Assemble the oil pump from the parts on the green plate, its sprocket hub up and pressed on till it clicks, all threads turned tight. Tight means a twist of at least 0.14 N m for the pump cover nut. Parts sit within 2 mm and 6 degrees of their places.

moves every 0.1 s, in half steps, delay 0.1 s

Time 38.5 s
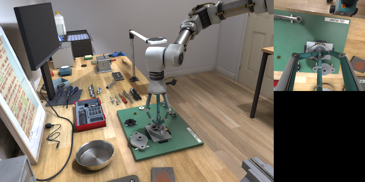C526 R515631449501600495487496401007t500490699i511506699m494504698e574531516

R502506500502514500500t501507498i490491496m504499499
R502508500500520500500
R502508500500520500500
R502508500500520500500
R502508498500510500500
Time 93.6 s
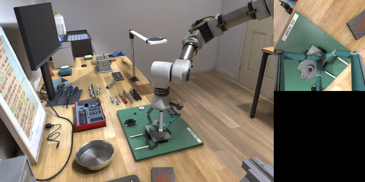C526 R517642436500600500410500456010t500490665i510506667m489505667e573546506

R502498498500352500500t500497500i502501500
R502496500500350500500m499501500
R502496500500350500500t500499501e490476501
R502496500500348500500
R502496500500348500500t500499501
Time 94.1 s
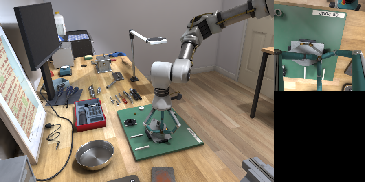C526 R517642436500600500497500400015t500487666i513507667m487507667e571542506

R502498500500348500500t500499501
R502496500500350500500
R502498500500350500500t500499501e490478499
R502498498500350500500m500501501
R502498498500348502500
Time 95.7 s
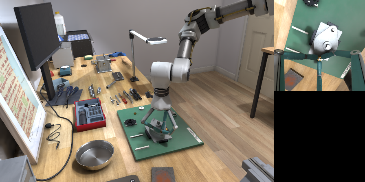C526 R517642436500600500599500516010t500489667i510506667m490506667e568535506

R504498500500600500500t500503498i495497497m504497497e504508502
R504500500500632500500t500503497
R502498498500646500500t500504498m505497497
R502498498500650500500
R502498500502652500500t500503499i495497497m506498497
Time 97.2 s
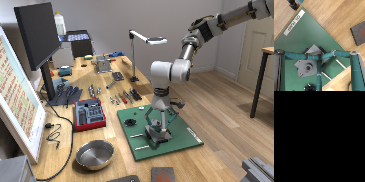C526 R517642437500600500409500459006t500492666i509505667m491504667e573546506

hold
R504498498500504500500
hold
hold
R502498498500496500500t500503499i496497498m505498498
R502498498500484500500t500499500i500499500m501500500
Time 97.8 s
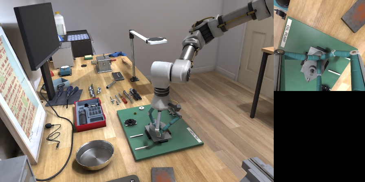C526 R517642437500600500402500482006t500492665i509505667m490504667e574547506

R502498498500446500500i501500500m499500500e492486503
R504500500500408500500t500498500i502501500m498501500
R504498500500378500500t500497500i503502500m498502500
R504498500500366500500t500497500i503502500m497502500
R502498500500362500500t500497500m498502500
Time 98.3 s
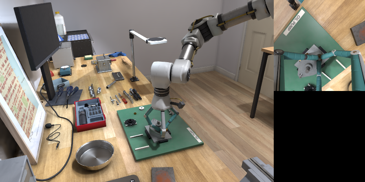C526 R517642436500600500419500441011t500490665i511506667m488505667e572545506

R502498500500362500500t500498501e490478499
R502498498500362500500t500498501m500501500
R502496498500362502500t500498501
R502496500500362502500t500499501
R502496500500362500500
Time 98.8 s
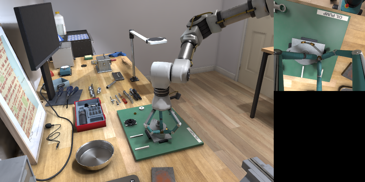C526 R517642436500600500506500400016t500486666i513507667m487507667e571541506

R502496500500362500500e490480499
R502498500500362500500
R502498498500362500500
R502498498500362500500
R502496498500362502500
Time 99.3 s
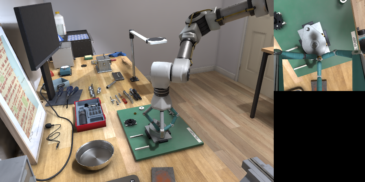C526 R517642437500600500588500453017t500485667i513507667m487507667e569537506

R504498500500370502500e492482499
R504496500500406502500
R502498500500450500500
hold
hold
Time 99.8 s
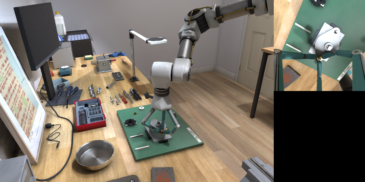C526 R517642437500600500595500530017t500485667i513507667m487507667e567534506

hold
hold
R504496498500502500500t500505500i496498500m504498500
R504498500500504500500
R504498500500506500500t500505500i496498500m504498500
R502500500500508500500t500499500i501500500m504498500
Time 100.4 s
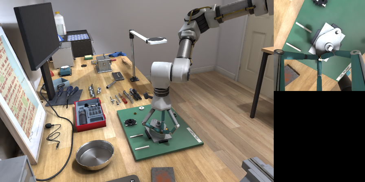C526 R517642436500600500595500531010t500489667i510506667m490506667e567534506

R502500498500508500500t500504497i495497497m505497497
R502500500500512500500
R502500500500540500500t500504498
R502498500500572500500
R502500500502596500500
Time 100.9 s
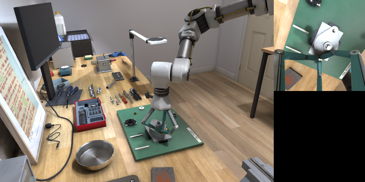C526 R517642436500600500599500516007t500492665i510505667m491506667e568535506

R502500500502606500500
R502500500500608500500
R502500498500602500500t500503499i493497496m506496496e504510500
R502500498500574500500
Rt500504498i491497495m507495495
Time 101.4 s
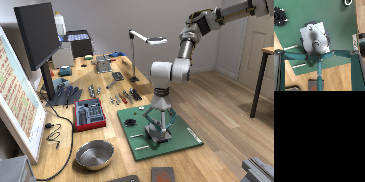C526 R517642437500600500584500445007t500492665i510505667m491506667e569538506

hold
Rt500506497i489496494m508493494
hold
Rt500507497i488495494m510492494
R504500498500512500500t500507496i487495493m510492493
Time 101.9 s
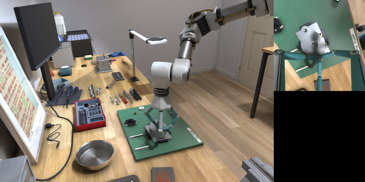C526 R517642437500600500577500437007t500492665i510505667m491506667e569538506

R504500498500532500500t500508496m511492493
R504500498500552500500i486494492m512491492
R502500498500562500500t500509495i485494491m513491491
R504500498500566500500
R504500498500566500500t500510494i484493490m514490490
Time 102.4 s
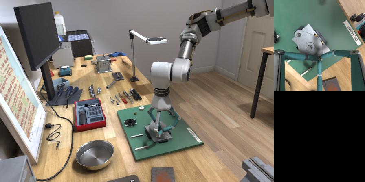C526 R517642437500600500557500418007t500492665i510505667m491506667e570539506

R504500498500554500500t500511494i482493490m514489490
R504500498500534500500
Rt500512493i480493488m515487489
Rt500513492i479494487m515486488
Ri478493487m516485488
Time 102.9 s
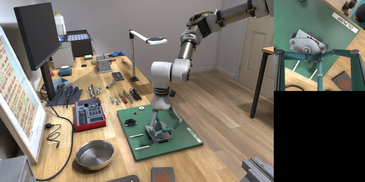C526 R517642437500600500531500405008t500492665i512504667m492508667e570540506

Rt500514491i477493486m516484487
Rt500515491i476493485m517484486
hold
Rt500516490i475493484m518483485
Ri474492483m519482484
Rt500517489i473492483m519481484
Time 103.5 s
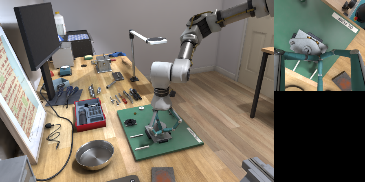C526 R517642437500600500531500405008t500492665i512504667m491508667e570540506

hold
Rt500518488i472492482m520480483
Ri472492481m521480482
Rt500519487i471491480m522480481
R502500498500510500500
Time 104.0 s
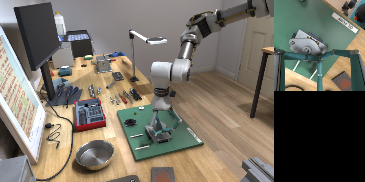C526 R517642437500600500531500405008t500492665i511504667m491507667e570540506

R502500498500522500500t500520486i470491479m523479480
R502500498500536500500
R502500498500542500500i469490478m524478479
R502500498500536500500
R504500498502524500500
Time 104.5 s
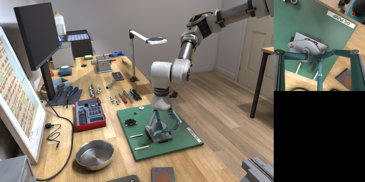C526 R517642437500600500516500401008t500492665i511504667m491508667e571541506

hold
Rt500521485i467491477
R504500498500502500500
hold
Ri467492477m523477478
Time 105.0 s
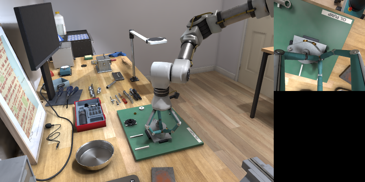C526 R517642437500600500506500400008t500492665i511504667m491508667e571542506

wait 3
R504498498t500511493i482494490m513488491
Rt500499500i499500501m501500501
R504496498i500500501m500500501
R504492498t500498500i501501500m499501500
R502476500t500498500i502502500m498502500e497484506
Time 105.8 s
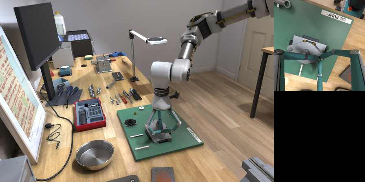C526 R517642437500600500506500400009t500491665i511503668m491508668e571542506

R500458504t500497500i503502500m497502500
R488444523500504502500t500494501i505504500m495502500
R477442549500508500500t500494502i503504500m495501500
R460458578500514500500t500495502
R446476604500518500500m498499500
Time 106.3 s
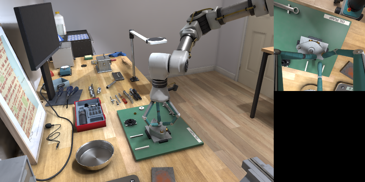C526 R515633441500600500503500400022t500484666i516508668m485510667e571537509

R439490617500520500500
R438496621500522500500t500499501
R436496621500524500500
R438498621500524500500e505486512
R438496621502522502500e501488506
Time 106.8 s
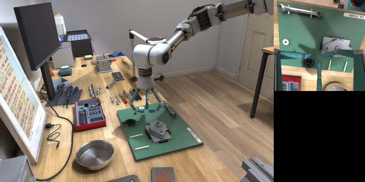C526 R501632466500600499487500401024t500482668i516509668m484509668e575533516

R437498617502520502500e496494496
R446506604502518502500e491502489
R454516587500514502500
R472528557
R487534529
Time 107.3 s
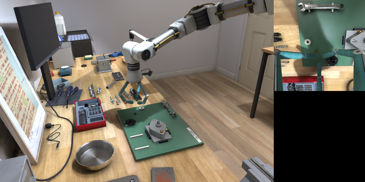C526 R489634489500600500474500403024t500482668i516509668m484509668e574532516

R497526508
R502512500502502500500
hold
hold
hold
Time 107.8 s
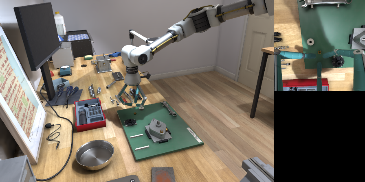C526 R488638491500600500473500404024t500482668i516509668m484509668e573534513

hold
hold
R504496500
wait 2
R504516498500492500500t500501500i499500500m501500500
R504536498500484500500
R504556498500480500500
R504560498500480502500
R504554498
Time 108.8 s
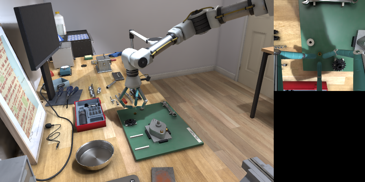C526 R488643491500600500479500402022t500482668i515509668m485509667e572536511

R504544498
R502526498
hold
hold
hold
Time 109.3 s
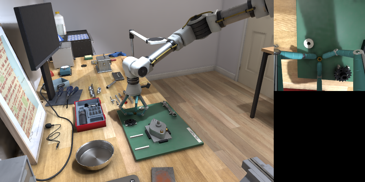C526 R488652491500600500485500401022t500483667i515509668m485509667e572541508

Rt500502501i498499500m502498500
Rt500504501i496497500m504497500
Rt500504501i496497500m504497500
Rt500504500i496497500m504498500
Rt500504500i495498500m504498500
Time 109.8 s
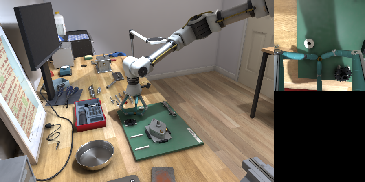C526 R488652492500600500485500401013t500488667i511506668m488506667e572541508

Rt500504501i495498500m505498500
Rt500501500i498499499m502499499
Rt500502498i496497496m505497496
R504498498i495497496
R504482498
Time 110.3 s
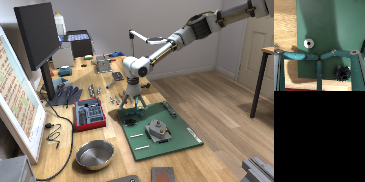C526 R488652491500600500485500401009t500489667i510505667m490505667e572541508

R504460498500502500500i496498498m504498498
R504430498500516500500
R507410493500532500500e507458531
R521404474500554500500
R539410450500570500500
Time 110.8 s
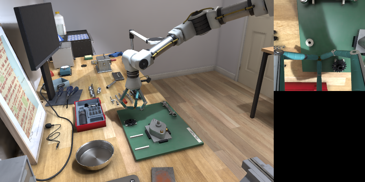C526 R488641491499600500474500403009t500489666i510505667m490505667e573537512

R559438422500584498500
R571464406498590498500
R576488396498590498500
R576496396500588500500
R572498400500574500500
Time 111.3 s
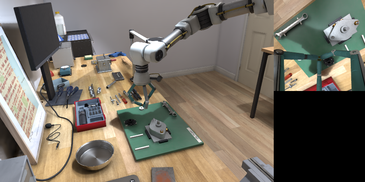C526 R501632474500600500423500436009t500489666i510505667m490505667e577532519

R564502413500560500500e502512496
R546512439498538500500e497510492
R529522465498522498500
R515520484498510498500
hold
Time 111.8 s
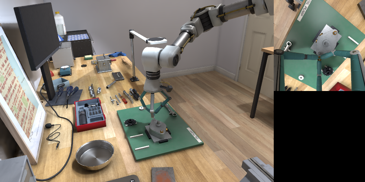C526 R511634459500600500406500466009t500489666i510505667m490505667e577535518

hold
hold
hold
R502508498
R502518500500502502500
R502522498
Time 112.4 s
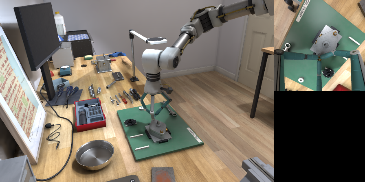C526 R511636459500600500406500467009t500489666i510505667m490505667e577535518

R502516500
R504510498
R504508500
hold
R502502500
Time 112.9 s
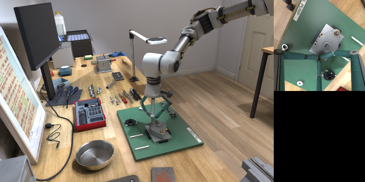C526 R511640459500600500406499467009t500489666i510505667m490505667e577537517

hold
hold
hold
R502500498502502500500t500504498i495497498m505498498
R502502498502504500500t500505497i494497497m506497497
R502504498500506500500i493496496
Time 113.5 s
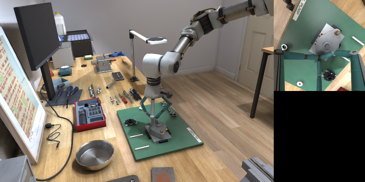C526 R511640459500600500405500468009t500490666i510505667m490505667e577537517

R502504500500514500500m507496496
R502502500500552500500
R504500500500594500500
R504500500500626500500i493497496e504512500
R504500500500638500500
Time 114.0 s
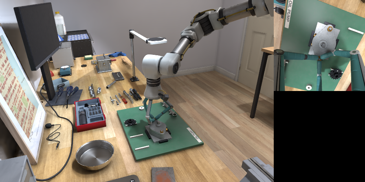C526 R511641459500600500400500502008t500490666i510505667m490505667e577539516

R504500500500642500500
R502500500500642500500
R502500500500642502500e506512499
R502498500500644502500
R504498500500644500500
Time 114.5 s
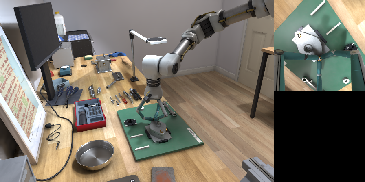C526 R511641459500600500451500587008t500490666i510505667m491505667e579542516

R504498500500636500500
R504498500500596500500
R504498500500552502500
hold
hold
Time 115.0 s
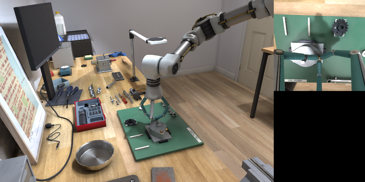C526 R511641459500600500522500597008t500490666i510505667m491505667e580545515

hold
hold
R504494500500494500500t500502499i496498498m503498498
R504492500500482500500t500499500i499500500m501500500
R504490500500446500500i501500500m499501500
R502492500500406500500t500499500i501501500m498501500e492482503
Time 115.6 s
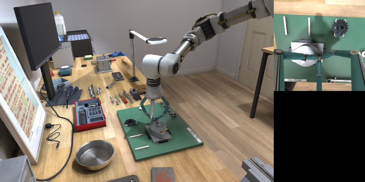C526 R511641459500600500518500598010t500489666i511505667m490505667e580545516

R502494498500376500500t500498500i502501500m498501500
R502496498500364500500
R502498498500360500500
R502496498500360500500m499501500
R502496498500360500500t500499501i500501500e492482501
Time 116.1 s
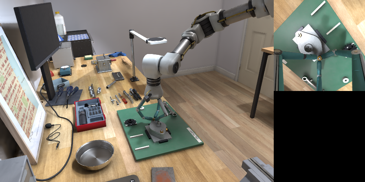C526 R511641459500600500434500575014t500486666i513506668m489506667e579541516

R504498498500360500500m499501500
R502496498500360500500t500499501
R502498500500368500500
R502496500500406500500
R502498500500450500500
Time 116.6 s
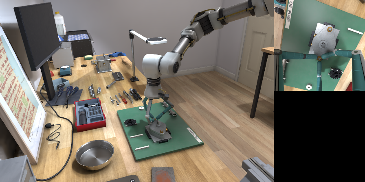C526 R511641459500600500401500485016t500485667i513507668m487507667e577538516

hold
hold
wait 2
Rt500505501i495498500m504498501
R504496500500504500500
R504496500500506500500t500505500i495498500m504498500
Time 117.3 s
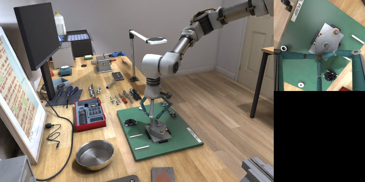C526 R511641459500600500404500471014t500486667i512507668m488507667e577538516

R504496500500514500500t500501499i499499499m501499499
R502498500500552500500t500503497i496497497m505497497
R502498500500594500500t500506495i492495494m508495494e502504500
R502498500500626500500t500503498i495497497m505497497
R504498498500638500500
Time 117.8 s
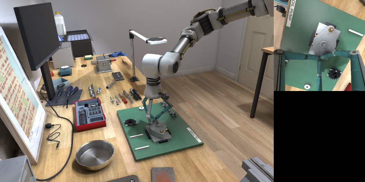C526 R511641459500600500400500497007t500492665i510505668m491505667e578539516

R504498498500642500500t500502500i494497497
R504498498500642500500t500503499i494497496m506497497
R504498498500642500500i493496495m507497496e506514499
R504498500500642500500t500504498i492495495m507496496
R504498500500644500500m508496495
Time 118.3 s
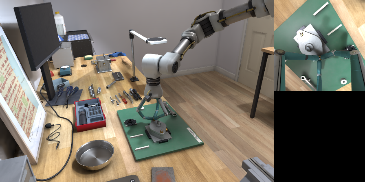C526 R511640459500600500445500584006t500492665i510505667m491505667e579542516

R504498500500636502500
R504498500502598502500
hold
R504498500500518500500
hold
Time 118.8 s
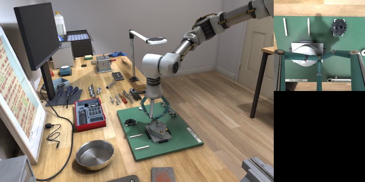C526 R511640459500600500525500597006t500492665i510505667m491505667e580545516

hold
hold
R504498500500494500500t500502499i496498498m504498498
R504498500500482500500t500501500i499500500m501500500
R504498500502446500500t500499500i501500500m499501500e494488501
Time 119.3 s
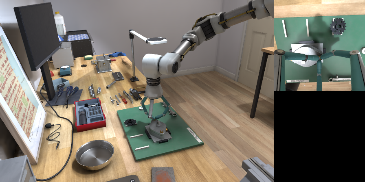C526 R511641459500600500527500596006t500492665i510505667m491505667e580545516

R504498500502404502500t500498500i502501500m498501500
R502500500500374502500t500497500i502501500m497502500
R502498498500364500500t500496500i503502500m497502500
R502498498500362500500m498501500
R502498498500360500500t500498500e492484499
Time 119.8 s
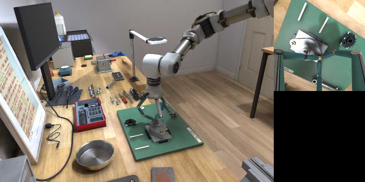C526 R511641459500600500463500593013t500489665i512507667m488507667e579542516

R502496498500360500500t500499501
R502496500500360500500t500498502
R502496498500360500500
R502498500500368500500
R502496500500406500500
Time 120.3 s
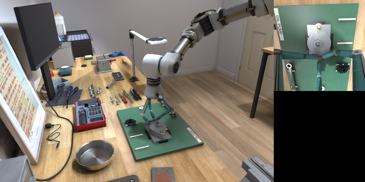C526 R511641459500600500401500517017t500486667i514508668m487507667e578539516

R502496500500448500500m499501500
Re496492500
hold
hold
hold
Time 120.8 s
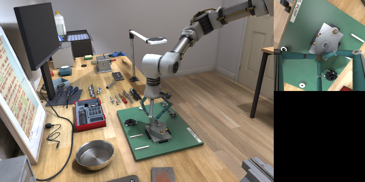C526 R511641459500600500403500474017t500485667i514508668m487508667e577538516

hold
R502498498500504500500t500505500i495498500m504498500
R502498498500506500500
R502498498500506500500t500505500i496498500m504498500
R504496500500514502500t500499500i500499500m504498500
R504496500500552502500t500502499i498498499m502499499
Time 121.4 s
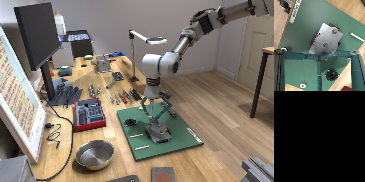C526 R511641459500600500403500477010t500489667i510506668m490506667e577538516

R504498500500594500500t500504497i495497497m504497497
R504498498500626500500
R504498500500638500500t500503499i494497497m504497497e504514498
R504498500500642500500t500502499i494497496m505497497
R504498500500642500500t500503499i493496496m506497496
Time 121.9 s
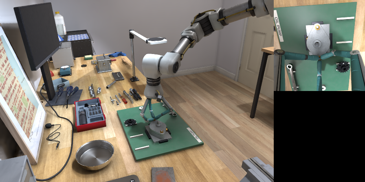C526 R511641459500600500408500540007t500492665i510505668m490506667e578540516

R504498500500642500500t500504498m507496496
R504498500500642500500i492495495e506514497
R504498500500644500500t500505497m508496495
R504498500500636500500t500505498
R504498498500596502500
